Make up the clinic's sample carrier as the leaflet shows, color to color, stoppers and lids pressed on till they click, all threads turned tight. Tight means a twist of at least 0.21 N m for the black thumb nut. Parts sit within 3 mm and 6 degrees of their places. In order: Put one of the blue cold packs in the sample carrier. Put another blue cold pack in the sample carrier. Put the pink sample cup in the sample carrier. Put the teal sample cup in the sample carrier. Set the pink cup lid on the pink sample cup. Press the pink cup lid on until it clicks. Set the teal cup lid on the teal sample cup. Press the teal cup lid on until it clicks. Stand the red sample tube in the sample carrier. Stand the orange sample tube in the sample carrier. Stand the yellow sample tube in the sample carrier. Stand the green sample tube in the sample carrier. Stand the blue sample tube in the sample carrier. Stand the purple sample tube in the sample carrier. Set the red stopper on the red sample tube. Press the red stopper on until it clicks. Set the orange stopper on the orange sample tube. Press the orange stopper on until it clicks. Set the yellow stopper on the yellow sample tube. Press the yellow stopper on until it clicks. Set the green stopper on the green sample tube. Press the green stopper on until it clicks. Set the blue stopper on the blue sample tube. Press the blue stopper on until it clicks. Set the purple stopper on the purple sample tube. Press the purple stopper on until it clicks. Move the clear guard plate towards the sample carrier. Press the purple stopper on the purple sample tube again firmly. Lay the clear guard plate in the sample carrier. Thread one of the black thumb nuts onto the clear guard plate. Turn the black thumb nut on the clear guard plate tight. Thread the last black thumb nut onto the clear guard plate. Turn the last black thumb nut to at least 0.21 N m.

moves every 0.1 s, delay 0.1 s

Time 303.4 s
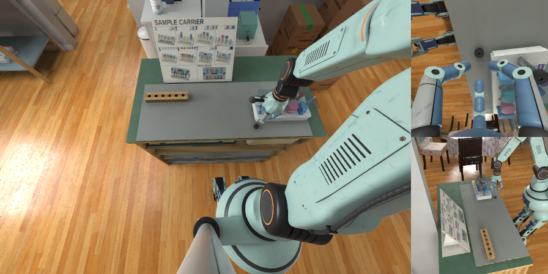C569 R567643326500600500550500587034t500475647i522513646m478513647e556511278

R500529500500497500500
R500519500
R500508499
hold
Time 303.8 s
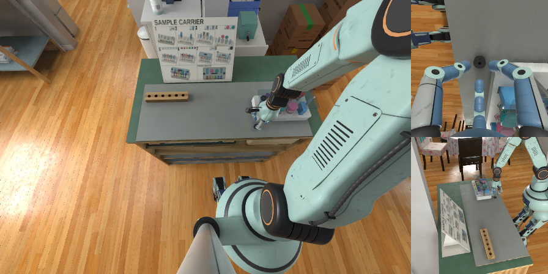C569 R567654326500600499546500589034t500475647i522513646m478513647e558515285

hold
hold
R500507501
R500514501500499501500
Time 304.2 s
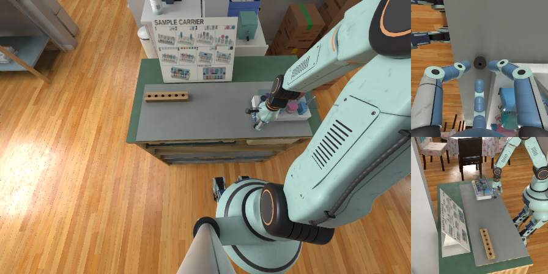C569 R567654326500600500546500589034t500475647i522513646m478513647e558516286

R500516501
R500514500
R500511500
R500507500
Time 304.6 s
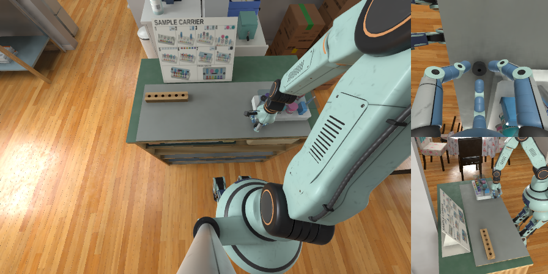C569 R567661326499600500545501589034t500475647i522513646m478513647e559520291

R500504500
hold
hold
Rt500506500i495497500m505497500
Rt500503500i498499500m502499500
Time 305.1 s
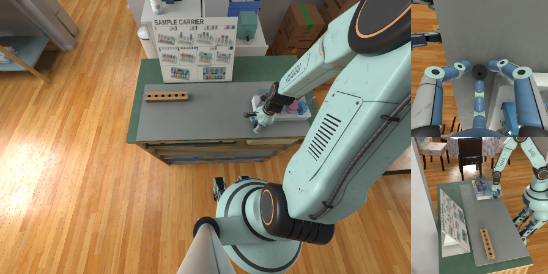C569 R567662327499600500545500589034t500475647i522513646m478513647e559520292

Rt500505499i494497498m507496498
Rt500505500i496498500m505497500
Rm504498500
Rt500501500i499500500m501500500
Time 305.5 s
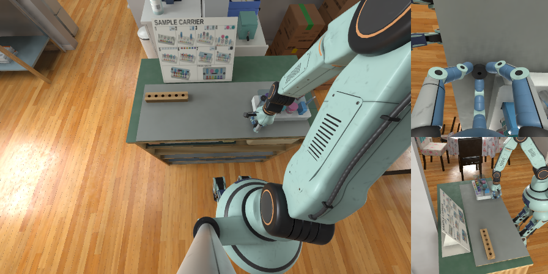C569 R567662327499600500545500589024t500480647i518510646m482510647e559520292

Rt500503497i495497497m506497496
Rt500505497i493495496m508495495
Ri493496496
hold
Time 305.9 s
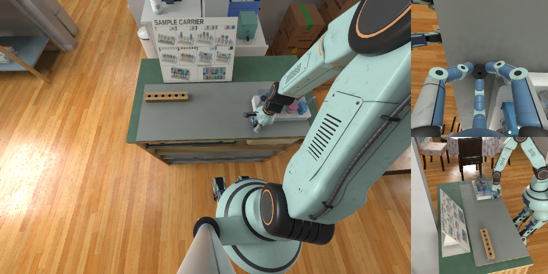C569 R567662327499600500545500589023t500480646i517510646m483510646e559520292

Rm506497497
hold
hold
R500497500
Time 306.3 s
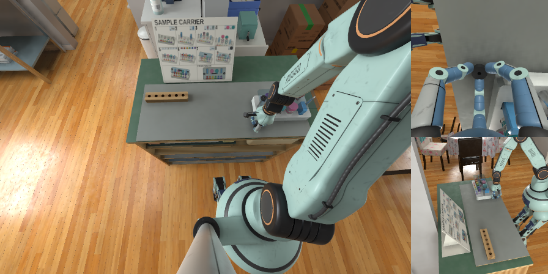C569 R567662327499600500545500589023t500480646i517510645m483509646e559520292

R500493500
R501488500500494500500
R501481500500487500500
R504471502500479500500
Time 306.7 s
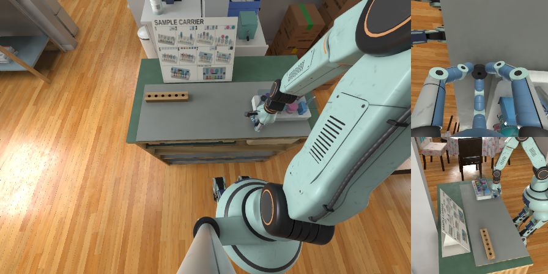C569 R567657327499600500536500593023t500480646i517510645m483509646e558517287

R507463503500473500500
R512462505500471500500
R517464507500470500500
R521467509499470500500
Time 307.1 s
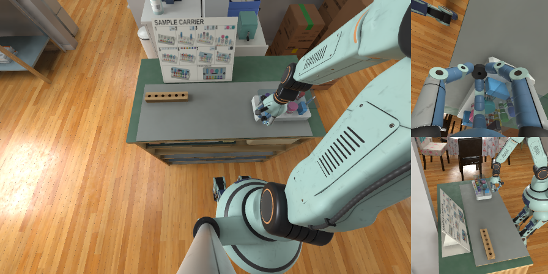C569 R572640329499600501493499600023t500480646i517510645m483510646e558510276

R525470510499471499500
R529473513499470499500
R532478514499470500500
R534483514500470500500
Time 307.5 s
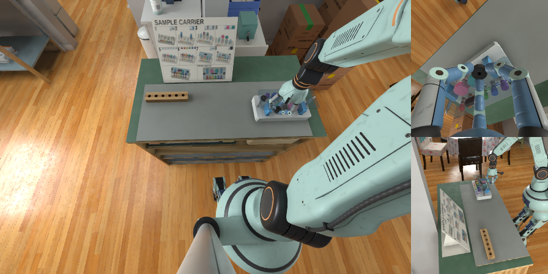C569 R584628334499600500450500587023t500480646i517510645m483510646e560509273

R535485515500470500500
R535488515500471499500
R537491516500471499500
R537493516500471500500
